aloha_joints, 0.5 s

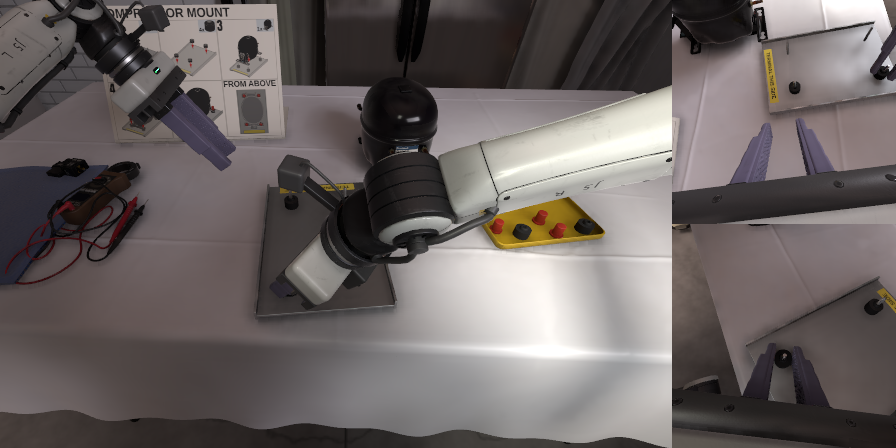R joints 110 18 -112 114 -104 40 45, 425 90 795, 28 50 -82, 88 -48 0, 25. L joints 86 32 -61 44 -80 95 -68, 630 229 870, 7 -54 -84, -99 -13 0, 36. Torso joints 194. Base. Head 3 44. Camera 152 5 1168, 72 4 -69, 6 -100 0
[1.508, 0.560, -1.069, 0.773, -1.404, 1.664, -1.193, 0.28, 1.920, 0.316, -1.963, 1.997, -1.822, 0.692, 0.789, 0.19, 0.194, 0.000, 0.000, 0.000, 0.058, 0.760]

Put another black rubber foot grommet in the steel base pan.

[1.508, 0.560, -1.069, 0.774, -1.404, 1.664, -1.192, 0.28, 1.925, 0.322, -1.959, 2.000, -1.811, 0.695, 0.781, 0.28, 0.194, 0.000, 0.000, 0.000, 0.058, 0.760]
